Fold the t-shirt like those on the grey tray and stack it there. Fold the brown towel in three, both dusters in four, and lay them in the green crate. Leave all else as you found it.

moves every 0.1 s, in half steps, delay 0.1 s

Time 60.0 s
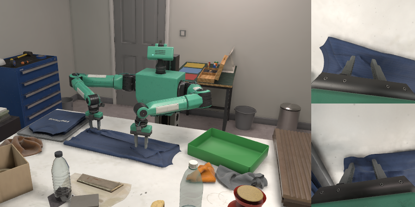C521 R400720702500600499594499465049e352655782 L484700604500600501404500527045e570638638

R509500526502506501500
R509502526500506500500
R510502524500506500500
R508500521
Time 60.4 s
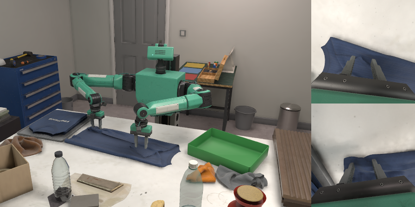C521 R401720707500600499592500461049e352656786 L483700604500600501404500527045e570638638

R506502516502504501500
R505502512
hold
hold
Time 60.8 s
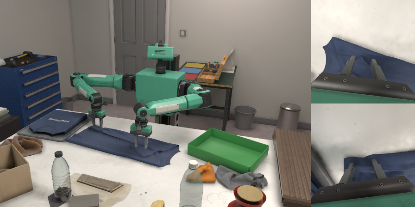C521 R402720709500600499591500459049e352656788 L483700604500600501404500527045e570638638

R501502504
hold
hold
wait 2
R501490502500502500500 L502498501500496500500
